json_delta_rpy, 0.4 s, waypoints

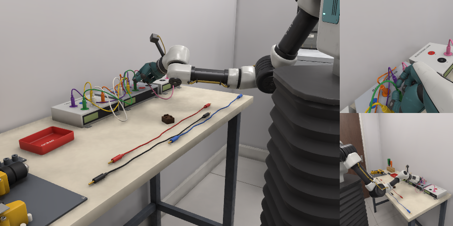R 576 -496 82, 81 7 -59, 9 -100 0, 0, tips 18 36 107, 18 58 108, 6 43 74, -10 40 66, -22 39 60. Base. Camera 377 741 390, 4 -94 -33, -100 -4 -1

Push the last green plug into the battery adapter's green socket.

{"arm": {"position": {"x": -0.8, "y": -0.2, "z": -3.0}, "thumb": {"thumb_x": 0.0, "thumb_y": -3.0, "thumb_z": 0.0}, "index": {"index_x": 0.7, "index_y": -7.5, "index_z": -0.9}, "middle": {"middle_x": -0.2, "middle_y": 0.2, "middle_z": -0.5}, "ring": {"ring_x": 0.0, "ring_y": -0.4, "ring_z": 0.3}, "little": {"little_x": 0.2, "little_y": 0.0, "little_z": 0.3}}}
